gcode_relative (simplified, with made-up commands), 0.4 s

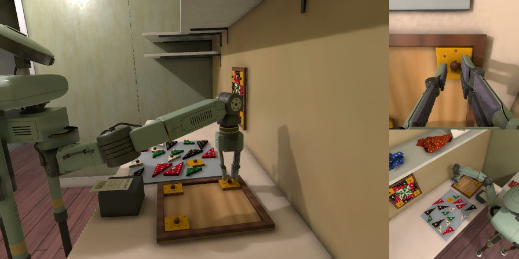R 813 -80 52, 0 0 -100, 100 8 0, 23. Base. Camera 668 -890 426, 4 97 -25, 100 -5 -4

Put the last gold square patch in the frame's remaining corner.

G91 G1 X-18.8 Y36.1 Z21.6 A0.0 B0.0 C2.7 S31.6
